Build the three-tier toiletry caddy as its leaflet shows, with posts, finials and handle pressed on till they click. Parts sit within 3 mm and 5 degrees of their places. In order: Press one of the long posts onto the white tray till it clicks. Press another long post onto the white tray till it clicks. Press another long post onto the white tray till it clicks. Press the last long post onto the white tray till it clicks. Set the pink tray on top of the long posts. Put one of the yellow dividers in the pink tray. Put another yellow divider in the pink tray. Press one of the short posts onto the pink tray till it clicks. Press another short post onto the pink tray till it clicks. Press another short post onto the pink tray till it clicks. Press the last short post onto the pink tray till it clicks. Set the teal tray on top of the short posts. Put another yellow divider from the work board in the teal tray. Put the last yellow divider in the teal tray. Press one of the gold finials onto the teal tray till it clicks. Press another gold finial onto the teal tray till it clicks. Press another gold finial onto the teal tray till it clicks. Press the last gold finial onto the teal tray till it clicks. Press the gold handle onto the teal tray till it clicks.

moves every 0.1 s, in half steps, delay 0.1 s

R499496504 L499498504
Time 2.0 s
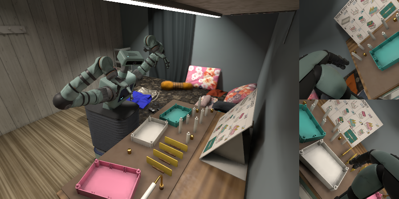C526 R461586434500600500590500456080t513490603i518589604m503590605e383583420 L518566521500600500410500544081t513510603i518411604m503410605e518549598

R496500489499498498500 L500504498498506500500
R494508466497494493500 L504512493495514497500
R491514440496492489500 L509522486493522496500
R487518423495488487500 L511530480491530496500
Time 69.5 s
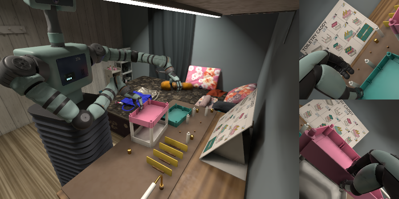C526 R482605433528594482579467448001t511532604i518545606m503546605e419593388 L539595476506600493434509574030t513482604i517439605m503440605e466550545

Rt501495500i500507500m500506500e510492494
Rt501489500i500513500m500511500
Rt501490501i500510501m500509501e509490496
R497494497t501494500i500506500
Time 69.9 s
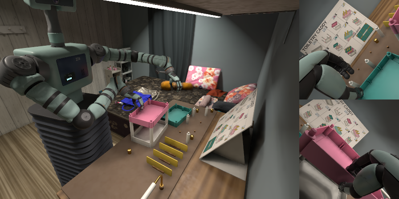C526 R482605433528594482579467448012t512527604i518551605m503552605e421591387 L539595476506600493434509574030t513482604i517439605m503440605e466550545

R497486497e511490498
R498474500e512488501
R498452500t500500501e514486509
R499434496e519482508
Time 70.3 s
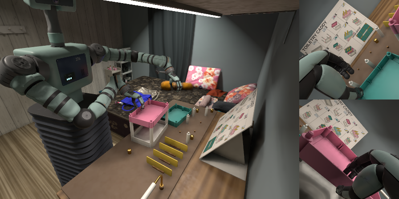C526 R482603433528594482579467448023t513521604i518557605m503557606e422590386 L539595476506600493434509574030t513482604i517439605m503440605e466550545

R514444483496488501500
R531466470491476504500
R542480458490470506500
R546490453490466508500
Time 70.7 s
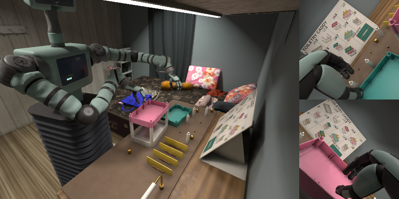C526 R487592428528594481585467459023t513521605i518557605m503557606e432577375 L539595477506600493434509574030t513482604i517439605m503440605e466550545

R546494451490466508500
R546494451492466508500
R544496453492466506500e503434433
R544500453490466506500
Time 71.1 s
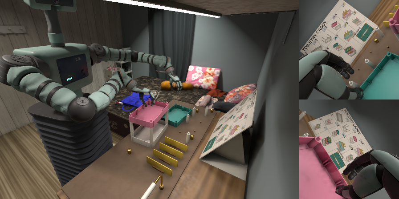C526 R497592419527594481593469481023t513521605i518557605m503557606e435564362 L539595476506600493434509574030t513482604i517439605m503440605e466550545

R544502451490466506500
R542504450492466506500
R540508450492464508500
R540512450490464508500
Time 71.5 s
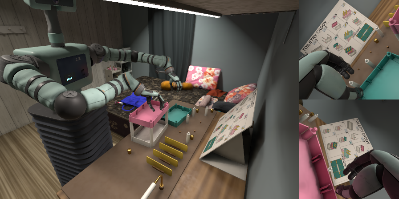C526 R507593409527594481596474508023t513521605i518557605m503557606e434554351 L539595476506600493434509574030t513482604i517439605m503440605e466550545

R536516449490466506500
R532522450490466506500
R528530451490466506500e495482487
R523536454492466506500
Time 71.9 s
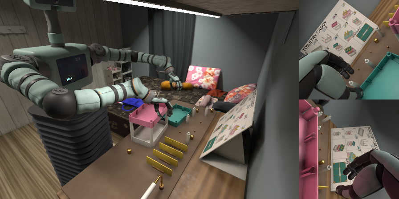C526 R516597398527594480592481535023t513521605i518557605m503557606e431549345 L539595476506600493434509574030t513482604i517439605m503440605e466550545

R516544458492466506500
R510550463490464506500
R505554470490464506500
R501558478490466506500
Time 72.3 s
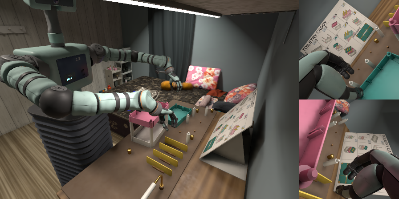C526 R520607388527594481580489559023t513521605i518557605m503557606e431547344 L539595476506600493434509574030t513482604i517439605m503440605e466550545

R498560483488466506500
R496558489488468506500
R495554495493476504500
R494542499496486501500
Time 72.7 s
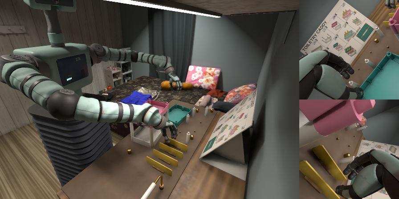C526 R521621384527594480563498577023t513521605i518557605m503557606e432553348 L539595476506600493434509574030t513482604i517439605m503440605e466550545

R494522499498494500500
R496504499
hold
hold
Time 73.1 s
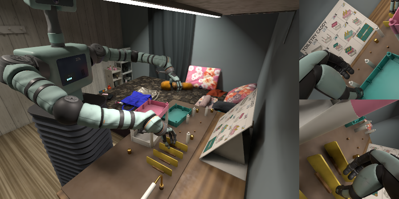C526 R521627384528594481558499581023t513521605i518557605m503557606e432559351 L539595476506600493434509574030t513482604i517439605m503440605e466550545

R496518499t500506500i500495500m500494500
R498538500
R498538501498500500500t500506500i500495500m500494500
R496528499t500506500i500495500m500494500
